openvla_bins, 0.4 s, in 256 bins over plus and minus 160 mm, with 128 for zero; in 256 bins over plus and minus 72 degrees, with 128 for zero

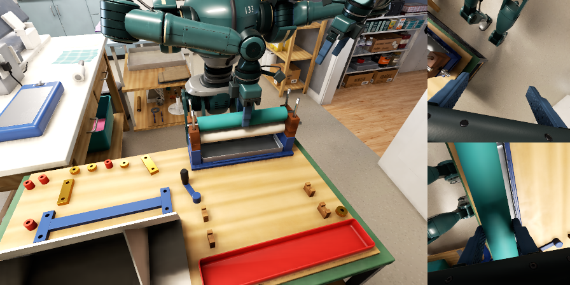R 87 -74 682, -1 76 65, 20 64 -74, 44. L 363 -276 724, -16 60 78, 75 -44 49, 94. Base. Camera 548, -1 -75 -66

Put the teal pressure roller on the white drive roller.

128 130 129 128 129 128 193 128 128 128 128 128 128 219 128 128 128
